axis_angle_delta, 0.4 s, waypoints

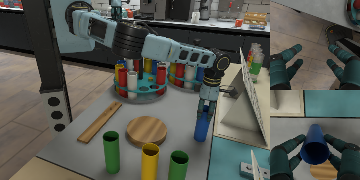R 490 -487 127, 0 0 -100, -59 -81 0, 36, tips 19 -27 131, 19 26 131, -19 25 131, -19 -25 131. L 311 368 331, 0 0 -100, -36 -93 0, 55, tips 19 36 131, 19 -35 131, -19 -35 131, -19 35 131. Base. Camera 65 -1029 593, 22 84 -50, 97 -26 0

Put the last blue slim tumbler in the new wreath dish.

right position: -0.1 0.2 1.3; gripper: 1.7; thumb: -0.1 2.2 -0.8; index: 0.0 -3.3 -1.5; middle: 0.0 -3.2 -1.5; ring: 0.0 3.3 -1.5
left position: 0.0 0.0 0.0; gripper: 5.5; thumb: 0.0 0.0 0.0; index: 0.0 0.0 0.0; middle: 0.0 0.0 0.0; ring: 0.0 0.0 0.1
base: 0.0 0.0 0.0
